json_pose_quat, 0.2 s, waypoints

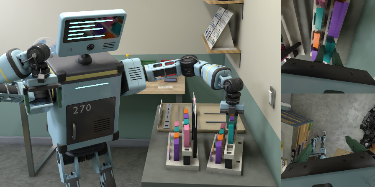R 380 -299 410, 0 -1 -100, 0 -100 1, 110. L 495 565 178, 0 1 -100, 73 68 0, 23. Base. Camera 1685 -597 833, -84 46 -28, 49 87 -3
{"right": {"position": [0.380, -0.299, 0.410], "rotation": [0.003, 1.000, 0.000, -0.001], "gripper": 0.110}, "left": {"position": [0.495, 0.565, 0.178], "rotation": [0.004, -0.398, -0.917, -0.003], "gripper": 0.023}, "base": [0.000, 0.000, 0.000]}

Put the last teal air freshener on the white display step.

{"left": {"position": [0.496, 0.565, 0.176], "gripper": 0.000}}
